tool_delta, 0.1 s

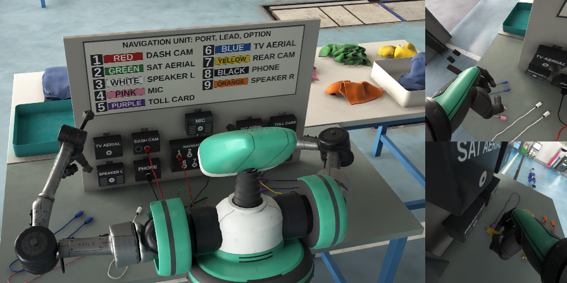R 185 1208 1551, -8 96 28, 96 0 28, 2, tips 18 35 107, 19 57 108, 7 45 63, -10 42 56, -22 41 51. L -371 1025 1296, 37 91 21, 88 -26 -40, 12, tips 17 -28 107, 17 -66 108, 6 -44 75, -10 -40 66, -22 -39 59. Base. Camera 1272, 2 57 82, 100 -3 0

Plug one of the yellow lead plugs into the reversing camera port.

R510503505501495498498t502520487i504482487m500500500r500500500l500500500 L500500500500500500499t500500500i499499500m500500500r500500500l500499500 B500500500
